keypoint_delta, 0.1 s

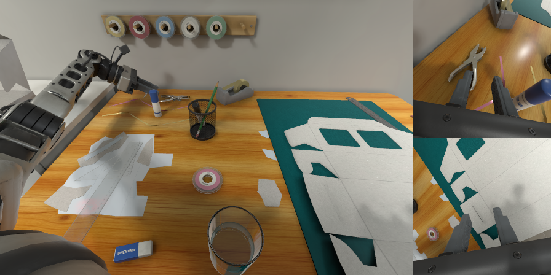R 367 141 163, -9 91 41, 86 28 -43, 36. L -192 298 606, 80 54 24, 28 0 -96, 32. Base. Head 27 41. Camera 1110, 0 66 75, 100 0 0

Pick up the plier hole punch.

R500500500 L506508503500500502500500502 B500500500 E500500
